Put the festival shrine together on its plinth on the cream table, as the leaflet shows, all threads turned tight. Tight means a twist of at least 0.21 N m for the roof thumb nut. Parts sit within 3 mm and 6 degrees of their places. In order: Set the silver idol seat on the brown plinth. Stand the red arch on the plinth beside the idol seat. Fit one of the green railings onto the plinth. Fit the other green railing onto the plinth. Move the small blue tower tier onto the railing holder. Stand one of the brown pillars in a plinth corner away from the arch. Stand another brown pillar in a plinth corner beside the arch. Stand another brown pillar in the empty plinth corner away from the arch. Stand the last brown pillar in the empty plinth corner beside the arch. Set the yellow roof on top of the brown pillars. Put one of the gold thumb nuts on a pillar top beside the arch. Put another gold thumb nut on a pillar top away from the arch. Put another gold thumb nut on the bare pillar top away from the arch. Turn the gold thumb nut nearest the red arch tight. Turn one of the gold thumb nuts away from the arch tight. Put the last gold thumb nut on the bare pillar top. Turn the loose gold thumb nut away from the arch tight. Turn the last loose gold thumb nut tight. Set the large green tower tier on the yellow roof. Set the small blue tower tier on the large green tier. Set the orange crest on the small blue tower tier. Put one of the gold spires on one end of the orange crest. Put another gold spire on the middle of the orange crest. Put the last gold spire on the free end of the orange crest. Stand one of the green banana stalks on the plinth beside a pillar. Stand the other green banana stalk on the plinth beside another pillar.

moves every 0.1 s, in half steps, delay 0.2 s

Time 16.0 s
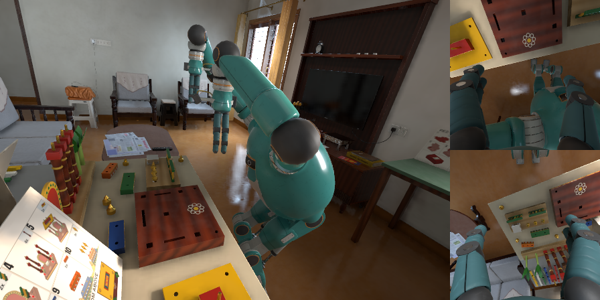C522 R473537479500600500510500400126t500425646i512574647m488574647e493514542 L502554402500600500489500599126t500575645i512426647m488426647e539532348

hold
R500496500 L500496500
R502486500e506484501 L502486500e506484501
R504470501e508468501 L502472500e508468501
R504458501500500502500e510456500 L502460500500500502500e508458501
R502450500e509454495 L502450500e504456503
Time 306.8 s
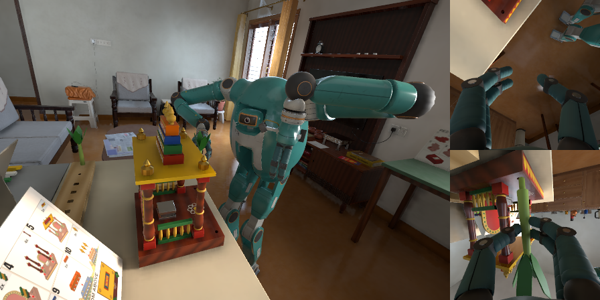C522 R493597449504534406600500504010t500487645i512513647m488513646e442564558 L548566382500600499545500589040t500529645i512472646m488472646e623508386

R558500404e526536377
R548500403e531524384
R541498399e534514392
R537500397e539506397
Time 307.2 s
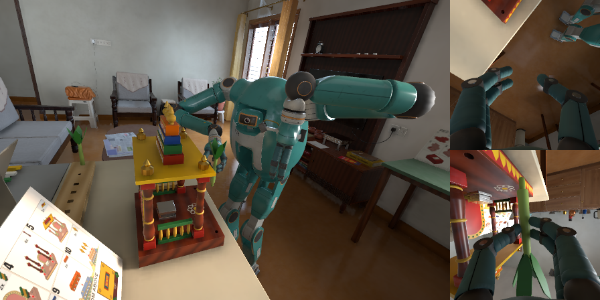C522 R505597432504534406600500504010t500487645i512513647m488513646e447572532 L548566382500600499545500589040t500529645i512472646m488472646e623508386

R535498394e542500402
R535498396e545496408
R531502396e548492415
R523502396e549488421
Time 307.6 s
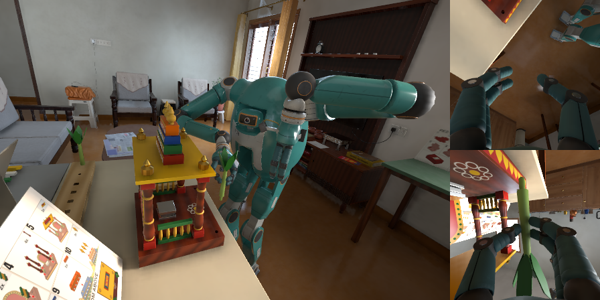C522 R513597409504534406600500504010t500487645i512513647m488513646e456573511 L548566382500600499545500589040t500529645i512472646m488472646e623508386

R499510407e538486441
R476516423e525486461
R466514450
R467510476
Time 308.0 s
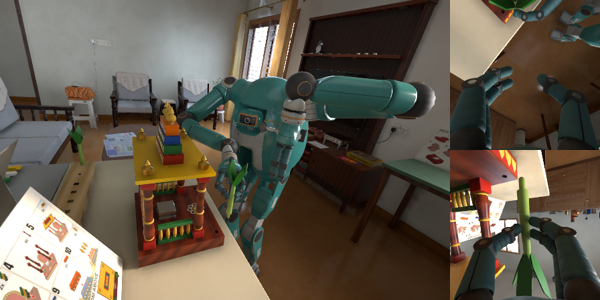C522 R516599388504534406600500504010t500487645i512513647m488513646e465570497 L548566382500600500545500589040t500529645i512472646m488472646e623508386

R479506493
R490502498
R496502499
hold
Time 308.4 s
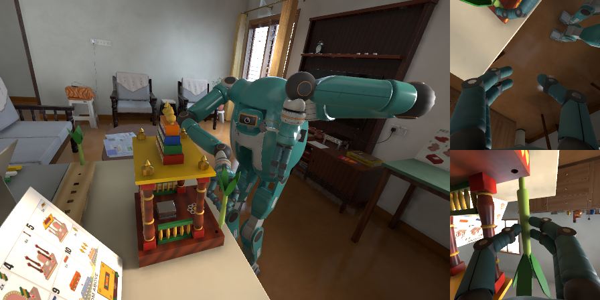C522 R511601383504534406600499504010t500487645i512513647m488513646e465570497 L548566382500600500545500589040t500529645i512472646m488472646e623508386

hold
hold
hold
R491504494505502497500
R484508489507504495500
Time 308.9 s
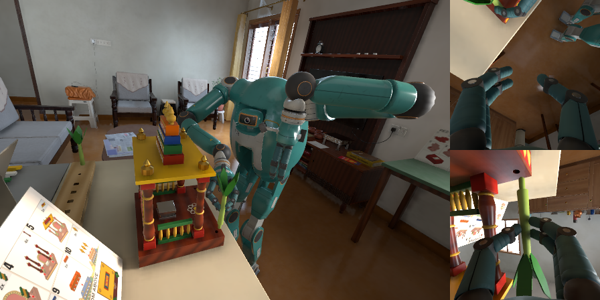C522 R510601383504534406600500504010t500487645i512513647m488513646e465570497 L548566382500600500545500589040t500529645i512472646m488472646e623508386

R485508491
R492512497504502499500
R498512500
R502512498
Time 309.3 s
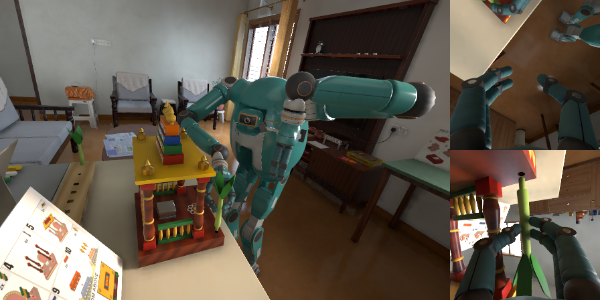C522 R508604381503538408600497502010t500487645i512513647m488513646e465568496 L548566382500600500545500589040t500529645i512472646m488472646e623508386

R500516500
R500520500
R500522500
R500522500
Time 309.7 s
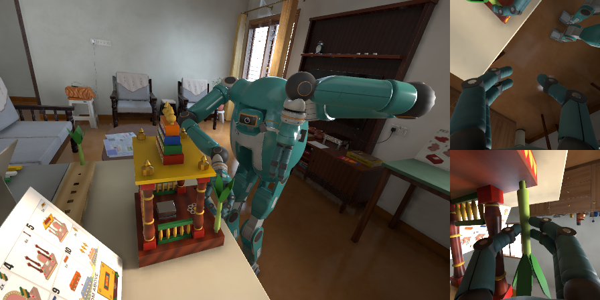C522 R508607381503538408600497502010t500487645i512514647m488513646e466570496 L548566382500600500545500589040t500529645i512472646m488472646e623508386

R500514500
R500506500
hold
hold
